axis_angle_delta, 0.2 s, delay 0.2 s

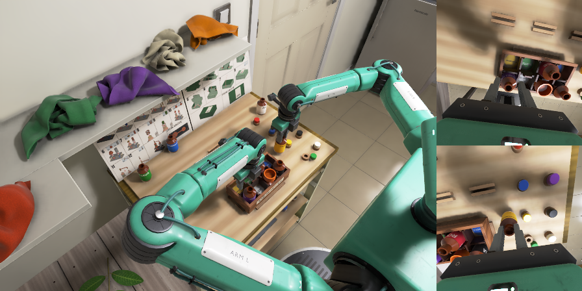R 527 -176 106, 0 0 -100, 0 -100 0, 21. L 474 88 139, 2 0 -100, 1 -100 0, 41. Base. Camera 163 466 953, 47 -40 -79, -68 -74 -3

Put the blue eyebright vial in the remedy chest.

right position: -0.1 2.8 8.1; rotation: 0.29 0.96 0.02 0.1; gripper: 1.2
left position: 10.0 1.4 0.5; rotation: 0.03 -1.00 0.00 9.3
base: 0.0 0.0 0.0
